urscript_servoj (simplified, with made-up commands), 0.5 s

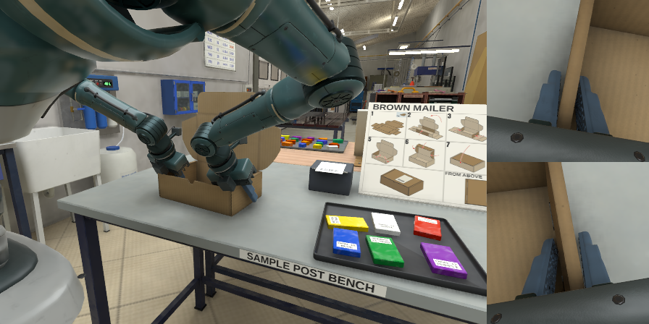R joints 74 19 -111 93 36 -78 92, 507 -95 885, 55 -22 -81, -5 -97 23, 24. L joints 78 32 -115 97 36 -61 85, 526 150 886, 55 8 -83, -7 -99 -14, 17. Torso joints 494. Base. Camera -108 -389 1157, 87 43 -25, 45 -89 0
right: servoj([1.2974, 0.3315, -1.9430, 1.6270, 0.6333, -1.3553, 1.6022])
right: rq_move(200)
left: servoj([1.3650, 0.5519, -1.9998, 1.6988, 0.6295, -1.0668, 1.4779])
left: rq_move(216)
set_torso([0.494])
set_base([0.000, 0.000, 0.0000])

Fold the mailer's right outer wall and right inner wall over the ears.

right: servoj([1.3000, 0.3573, -1.9567, 1.6567, 0.5951, -1.3148, 1.6696])
right: rq_move(170)
left: servoj([1.3557, 0.5381, -2.0179, 1.7184, 0.5552, -1.1263, 1.5165])
left: rq_move(152)
set_torso([0.492])
set_base([0.000, 0.000, 0.0001])
